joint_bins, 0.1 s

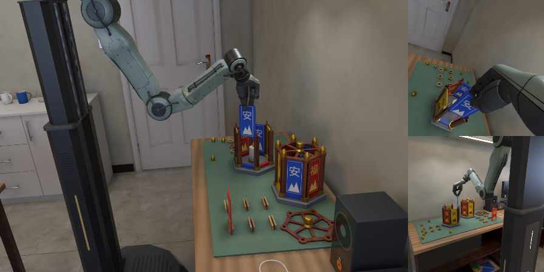R joints 6 20 105 37 -101 -47, 612 74 332, 3 7 -100, 56 83 7, 0, tips 19 47 149, 31 63 150, 8 65 149, -14 51 68. Torso joints 803. Base. Camera 394 -1309 774, 2 93 -38, 100 -5 -7

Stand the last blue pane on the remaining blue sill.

129 125 126 130 133 125 0 128 128 128 128 128 128 128 128 128 128 128 128 128 128 128 128
